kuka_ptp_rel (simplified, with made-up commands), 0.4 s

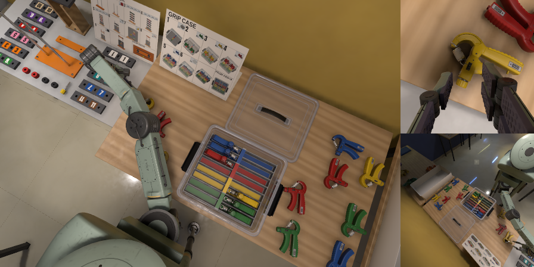R joints -34 103 -112 40 -73 111 133, 649 449 105, 0 -43 -90, -89 -40 20, 36. Torso joints 606. Base. Camera 401 -61 1090, 22 12 -97, 47 -88 0

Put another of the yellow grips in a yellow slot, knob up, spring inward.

PTP_REL {A1 -3.55, A2 -1.92, A3 -1.48, A4 -4.99, A5 0.38, A6 -0.28, A7 20.68}
